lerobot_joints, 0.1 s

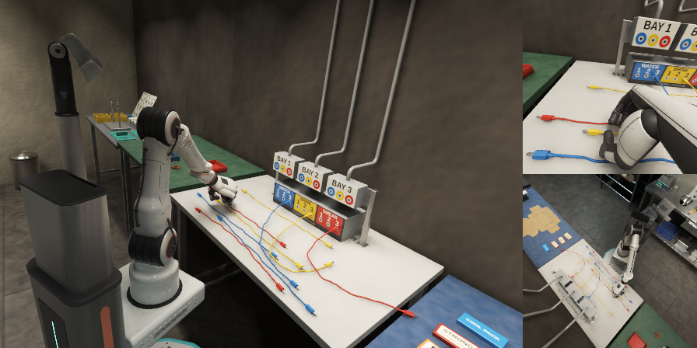R joints -22 3 128 -76 23 124, 614 177 28, 27 37 -89, 80 -59 0, 4, tips 25 48 155, 25 86 157, 9 62 105, -14 57 94, -30 55 84. Torso joints 372. Base. Camera -457 -654 686, 81 47 -35, 52 -85 9
{"j1.pos": -21.7, "j2.pos": 3.3, "j3.pos": 128.1, "j4.pos": -75.8, "j5.pos": 22.8, "j6.pos": 123.6, "grip.pos": 3, "thumb_x.pos": 24.6, "thumb_y.pos": 48.0, "thumb_z.pos": 154.7, "index_x.pos": 25.0, "index_y.pos": 85.7, "index_z.pos": 157.1, "middle_x.pos": 9.1, "middle_y.pos": 61.8, "middle_z.pos": 105.3, "ring_x.pos": -13.9, "ring_y.pos": 57.0, "ring_z.pos": 93.9, "little_x.pos": -30.0, "little_y.pos": 55.0, "little_z.pos": 84.4, "t1.pos": 372.2, "forward.pos": 0.0, "left.pos": 0.0, "turn_left.pos": 0.0}

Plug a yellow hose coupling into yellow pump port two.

{"j1.pos": -22.4, "j2.pos": 6.2, "j3.pos": 127.2, "j4.pos": -80.9, "j5.pos": 22.7, "j6.pos": 129.7, "grip.pos": 3, "thumb_x.pos": 24.6, "thumb_y.pos": 48.1, "thumb_z.pos": 154.7, "index_x.pos": 24.9, "index_y.pos": 85.1, "index_z.pos": 157.0, "middle_x.pos": 9.0, "middle_y.pos": 62.0, "middle_z.pos": 105.7, "ring_x.pos": -13.9, "ring_y.pos": 57.1, "ring_z.pos": 94.1, "little_x.pos": -30.3, "little_y.pos": 55.9, "little_z.pos": 83.7, "t1.pos": 372.2, "forward.pos": 0.0, "left.pos": 0.0, "turn_left.pos": 0.0}
